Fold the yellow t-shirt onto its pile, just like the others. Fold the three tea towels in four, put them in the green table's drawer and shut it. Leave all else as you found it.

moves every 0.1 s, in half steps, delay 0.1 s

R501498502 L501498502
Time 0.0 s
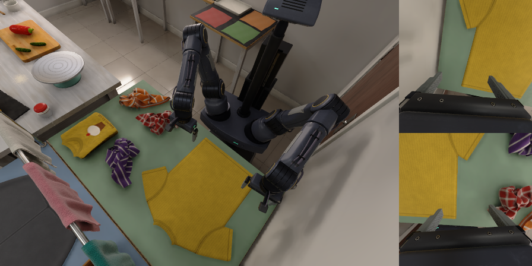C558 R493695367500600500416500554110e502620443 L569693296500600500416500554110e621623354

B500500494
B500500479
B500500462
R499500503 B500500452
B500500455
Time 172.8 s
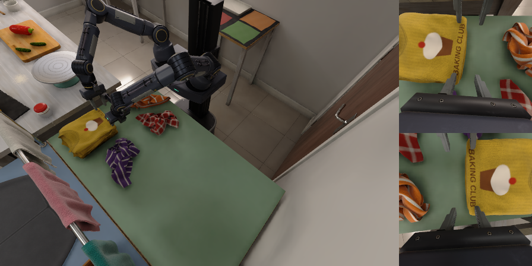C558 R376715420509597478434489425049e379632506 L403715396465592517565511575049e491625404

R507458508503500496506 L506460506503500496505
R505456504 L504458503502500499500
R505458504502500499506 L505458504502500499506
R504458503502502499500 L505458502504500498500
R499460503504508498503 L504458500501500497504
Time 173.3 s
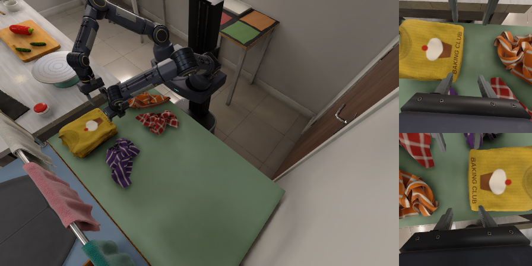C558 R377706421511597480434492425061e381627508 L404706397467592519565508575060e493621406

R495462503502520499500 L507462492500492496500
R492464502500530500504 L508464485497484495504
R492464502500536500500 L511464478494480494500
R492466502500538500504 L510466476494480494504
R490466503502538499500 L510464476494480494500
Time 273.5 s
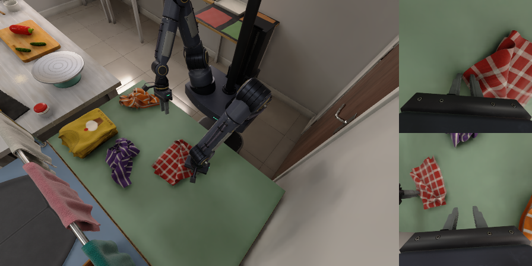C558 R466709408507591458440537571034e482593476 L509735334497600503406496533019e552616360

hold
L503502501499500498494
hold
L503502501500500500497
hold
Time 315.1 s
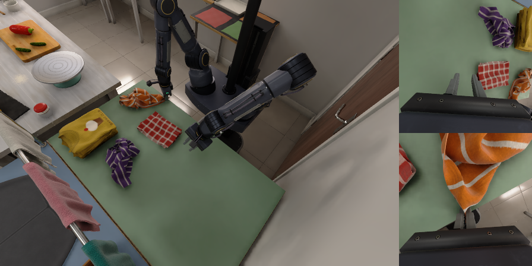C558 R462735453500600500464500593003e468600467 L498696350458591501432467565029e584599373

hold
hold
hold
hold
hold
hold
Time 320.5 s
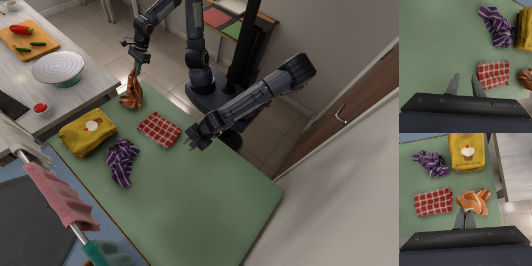C558 R427670439471588463426504567003e496600517 L498696350458591501432467565029e584599373

R478396468476486520500
R479392466475484521500
R480394468477484521500
R480392468476484522500
R483394468476484520500 L504498500498500501500
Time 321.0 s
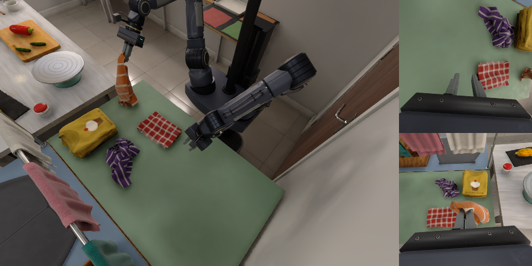C558 R422643431463572442417502555003e496603523 L498696350458591501432467565029e584599373

R487394468477484517500 L513488500492504507500
R494394467479484516500e478508505 L521480498487508514500
R502394467478484514500 L527474495483508518500
R509390466479484511500 L528474494483510518503
R511394467480484509500 L527474495484510516500
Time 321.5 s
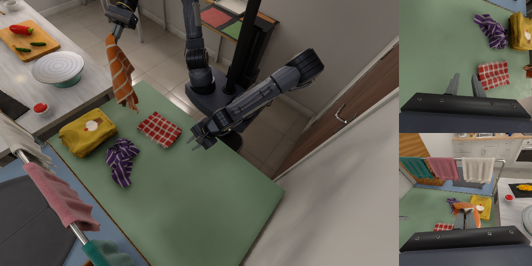C558 R420615422465555424409500542003e491604523 L503691349448585494440468573029e593597378

R512396464480484509500 L527474495484510518500
R516398462480482509500 L526472497483510518500
R523404458481482508500 L528472496483510518500
R533420452485484506500 L528472496483510518500
R542440443488486504500 L528474496484510516500
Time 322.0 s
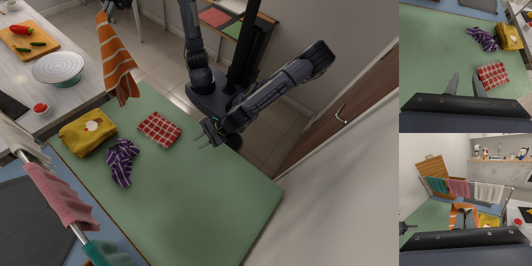C558 R425591412474540412404500528003e487601516 L509684348435575487451471582032e603595388

R556460431492486502500 L528474496484510516500
R564476425495488503500 L526474497483510518500
R569486422496488502500 L525474496483510518500
R573488420496488502500 L526472497483512518500
R576490418497486499500 L528470496483512518500
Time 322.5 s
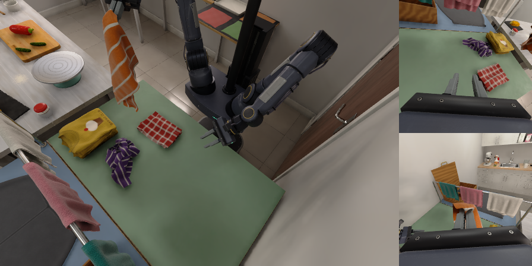C558 R440584392483535408402499517003e485597507 L516678347423562483462477590032e606594399

R577494420497486499500 L528470496481510519500
R574496423498486501500 L526472497482510517500
R578498426498488501500 L527472499482510517500
R583500426498488501500 L529470498482510517500
R581502431498488501500 L527472499483510518503
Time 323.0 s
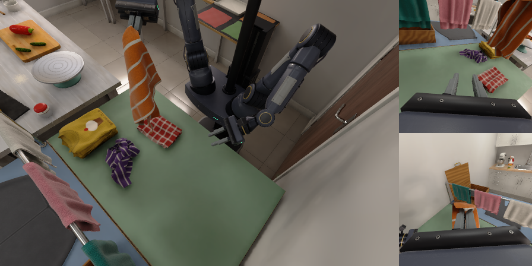C558 R460584372494535406400500506003e486594496 L523671346413546482473487595032e607593406

R581504431500486500500 L527472499483510518500
R581506431500486500500 L527472499483510518500
R583506430500486500500 L529472498484510516500
R580506434498488501500 L527474499484510516500
R550502462e516494466 L516482500490506510500
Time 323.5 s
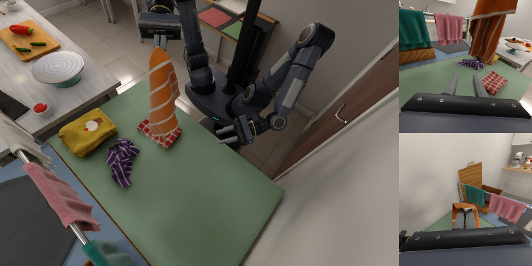C558 R481586354505535406400499495003e488592482 L530664346406530484483499599035e607593408

R520500487499496498500 L505492502
R502496504499498498500
hold
hold
hold
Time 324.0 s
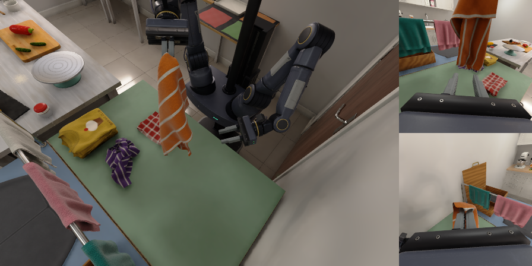C558 R484586352507534406400500493003e489591480 L530663345405528484484500599035e607593407

hold
hold
R498498505 L499498503
hold
hold
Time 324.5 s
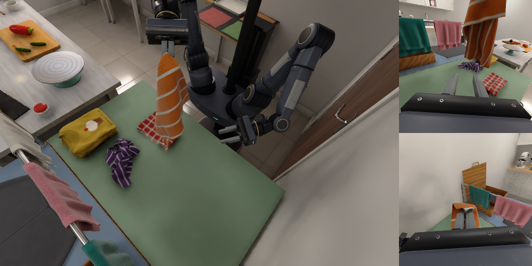C558 R483586352507534406400500493003e489591480 L530663346405528485484500599035e607593407

hold
hold
hold
hold
hold
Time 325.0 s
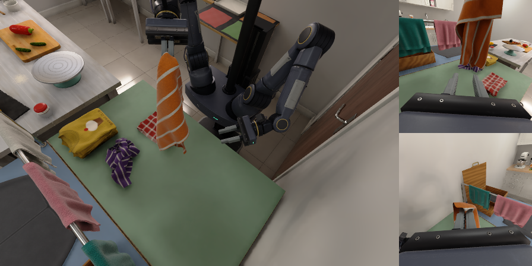C558 R483586352507534406400500493003e489591480 L530663345405528484484500599035e607593407

hold
hold
hold
hold
hold
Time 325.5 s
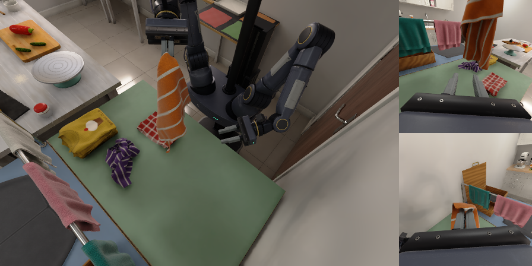C558 R483586352507534406400500493003e489591480 L530663345405528484484500599035e607593407

hold
hold
hold
hold
hold
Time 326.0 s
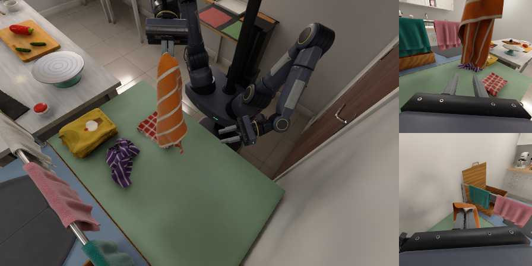C558 R483586352507534406400500493003e489591480 L530663345405528484484500599035e607593407

hold
hold
hold
hold
hold
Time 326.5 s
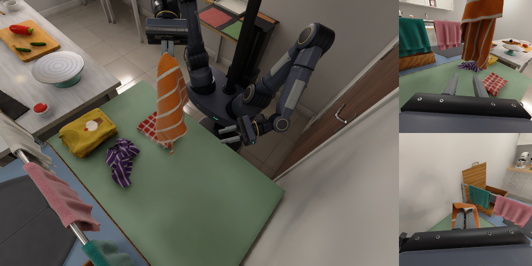C558 R483586352507534406400500493003e489591480 L530663345405528484484500599035e607593407

hold
hold
hold
hold
hold
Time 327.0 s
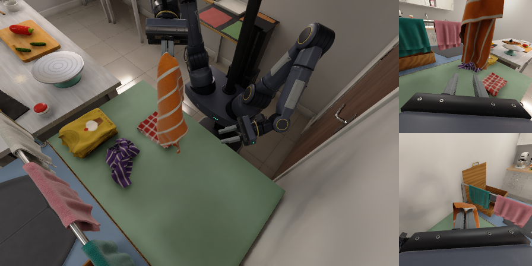C558 R483586352507534406400500493003e489591480 L530663345405528484484500599035e607593407

hold
hold
hold
hold
hold
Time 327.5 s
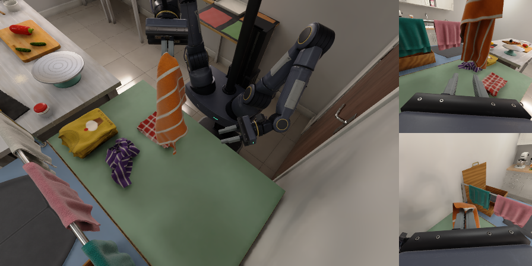C558 R483586352507534406400500493003e489591480 L530663345405528484484500599035e607593407

hold
hold
hold
hold
hold
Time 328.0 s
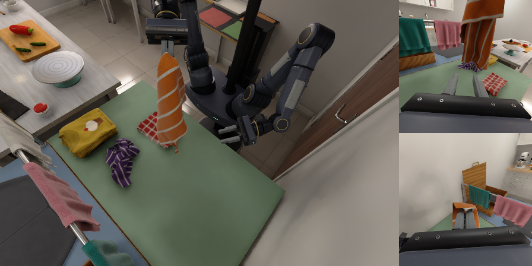C558 R483586352507534406400500493003e489591480 L530663345405528484484500599035e607593407

hold
hold
hold
hold
hold
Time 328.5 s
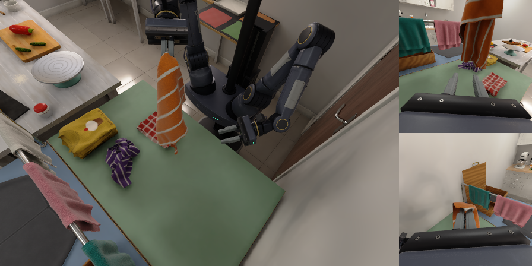C558 R483586352507534406400500493003e489591480 L530663345405528484484500599035e607593407

hold
hold
hold
hold
hold
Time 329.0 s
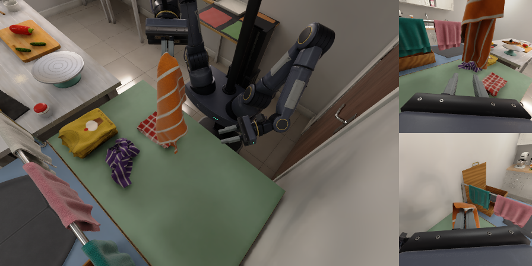C558 R483586352507534406400500493003e489591480 L530663345405528484484500599035e607593407

hold
hold
hold
hold
hold
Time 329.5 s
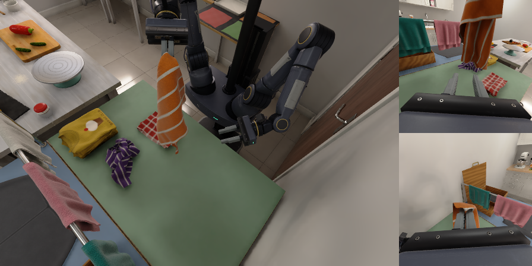C558 R483586352507534406400500493003e489591480 L530663345405528484484500599035e607593407

hold
hold
hold
hold
hold
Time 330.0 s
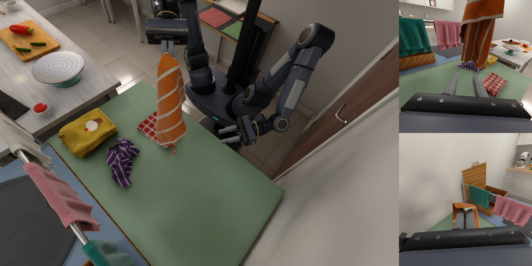C558 R483586352507534406400500493003e489591480 L530663345405528484484500599035e607593407

hold
hold
hold
hold
hold
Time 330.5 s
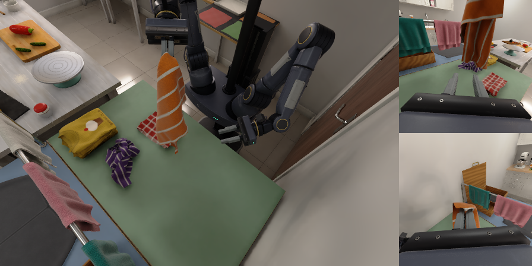C558 R483586352507534406400500493003e489591480 L530663345405528484484500599035e607593407

hold
hold
hold
hold
hold
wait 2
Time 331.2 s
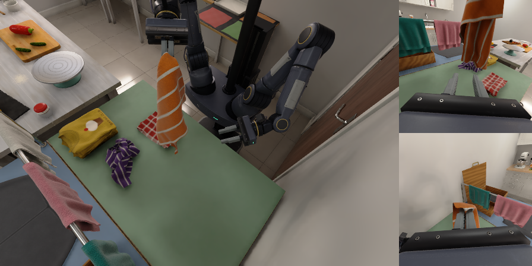C558 R483586352507534406400500493003e489591480 L530663345405528484484500599035e607593407

hold
hold
hold
hold
hold
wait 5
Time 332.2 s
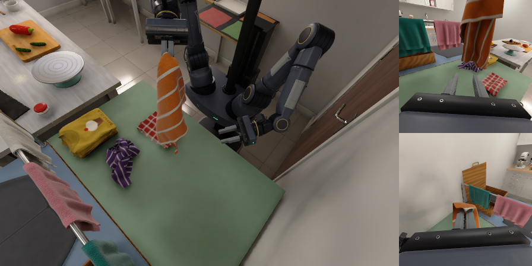C558 R483586352507534406400500493003e489591480 L530663345405528484484500599035e607593407

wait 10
R499500503500502500500 L499498503
R498500501500508500500 L493492508500498500500
R496498497500512500500 L488486511499496503500
R495498496500516500500 L484480513499494503500
R493498495498518501500 L484480513499494503500e499498528
R493498495498518501500 L484480513499494503500
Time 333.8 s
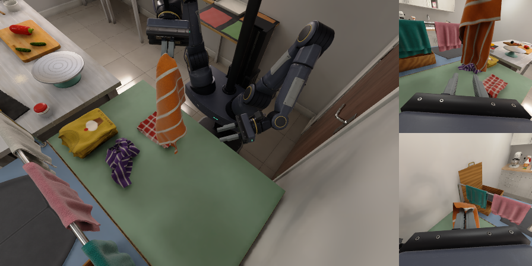C558 R482586351498535406400500502003e491591480 L527660347405527482481500598035e607593412

R491498496500516500500 L486480512499494503500
R493498495500518500500 L484480513
R495498496500518500500 L484480513498494501500
R494498497500518500500 L483480514498494501500
R492498498500518500500 L485480515499494503500
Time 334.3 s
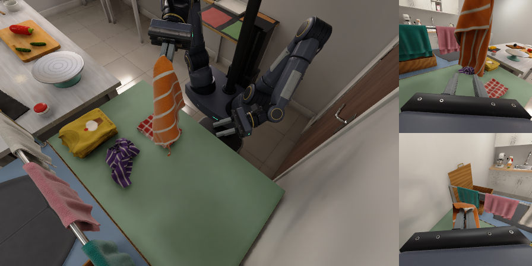C558 R480586349484534408402500518003e495590477 L523656350406525476476500597035e608593419

R494500497500516500500 L484480513499494503500
R493498495498516501500 L484480513499494503500
R493498495498518501500 L484480513499494503500
R494498497500518500500 L484482513501494502497
R494498497500516500500 L486482512501494502500
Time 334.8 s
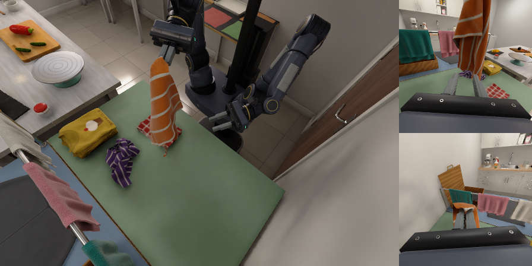C558 R478586347468534412406500534003e500590474 L519650353407523471470500595035e610594424

R494498497500516500500 L484480513498494501500
R494498497500518500500 L484480513498494501500
R494498497500518500500 L484480513499496503500
R494500497498518501500 L484480513499496503500
R494500497498516501500 L484482513499494503500
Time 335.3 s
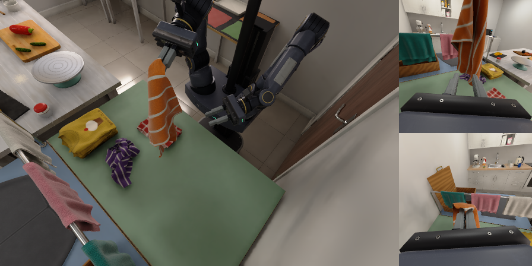C558 R476586346457534417411500546003e506590469 L515646356408522467466500594032e612596429

R497498499500510500500 L491488509
hold
R499498503
hold
hold
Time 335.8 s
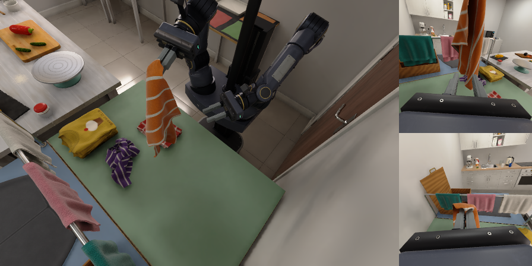C558 R476586345452534420414500552003e508590467 L513644357409521465464500593032e613596430

hold
hold
hold
hold
hold
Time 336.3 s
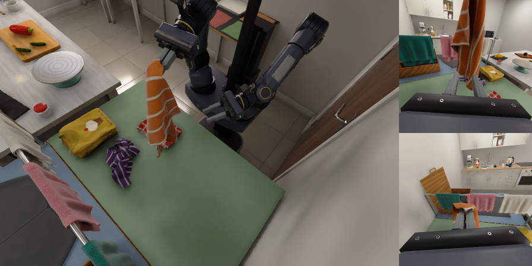C558 R476586345452534419414500552003e508590467 L513644357409521465464500593032e613596430

hold
hold
hold
hold
hold
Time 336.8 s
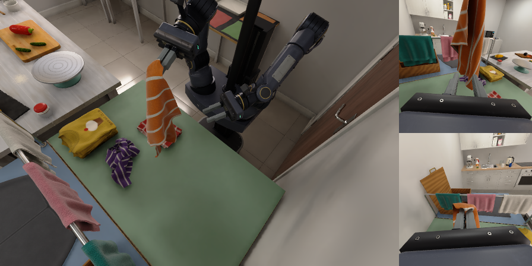C558 R476586345452534419414500552003e508590467 L513644357409521465464500593032e613596430

hold
hold
hold
hold
hold
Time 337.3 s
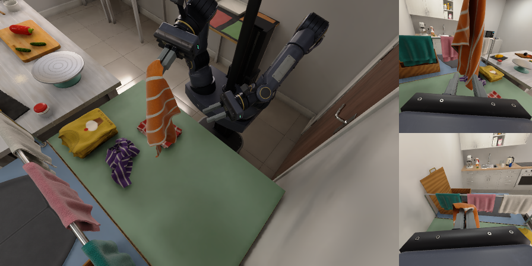C558 R476586345452534419414500552003e508590467 L513644357409521465464500593032e613596430

hold
hold
hold
hold
hold
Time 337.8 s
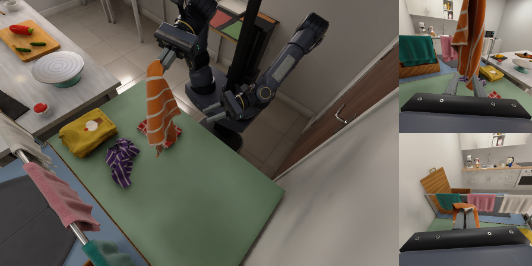C558 R476586345452534419414500552003e508590467 L513644357409521465464500593032e613596430

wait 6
L488488499498498501500
L476476497497494504503
L469470497497492506500
L469470497497494506500
L469470494497494506500
L469472494497494506504
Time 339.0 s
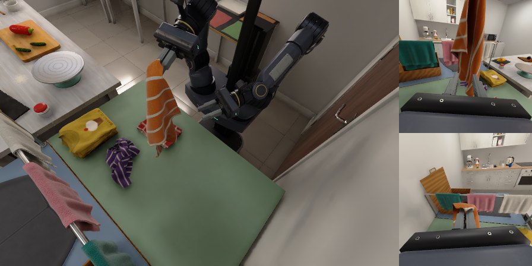C558 R476586345452534419414500552003e508590467 L507639356410516460460500592034e610595428

L469472494497492506500
L469472494497492506500
L468474492496492509500e450492518
L467478490495490512500e428490530
L466486484493486513500e405494543
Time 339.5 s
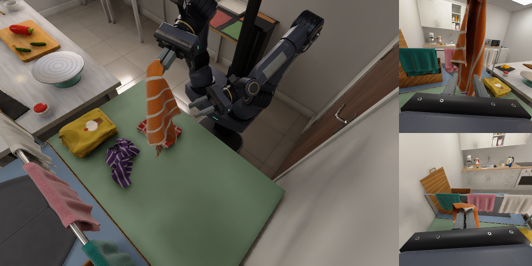C558 R476586345452534419414500552003e508590467 L499632353412509454453500589036e599593431

L468492483492486511500e399498544
L480498488e428502530
L492498498499498503500e470502512
Le496500502
hold
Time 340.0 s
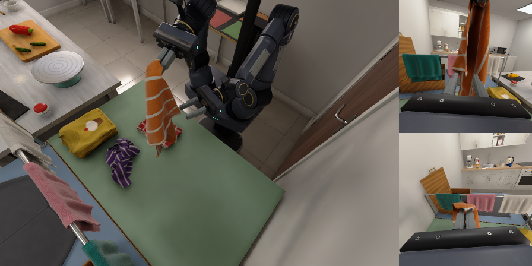C558 R476586345452534419414500552003e508590467 L493631350415502447447500585036e585593437

hold
hold
hold
hold
hold
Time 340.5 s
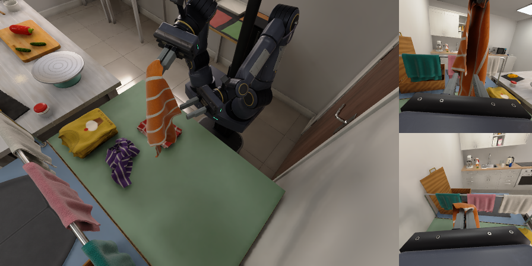C558 R476586345452534419414500552003e508590467 L493631350415502447447500585036e585593436

hold
hold
hold
L493500495
L483500489500500500497e468500495
L476500486e458500498
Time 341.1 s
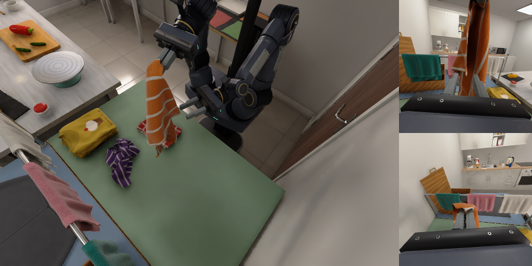C558 R476586345452534419414500552003e508590467 L492631349415502447447500585036e582592436

L475500488e458502498
L477500487e460502497
L477500487
L487500493
hold
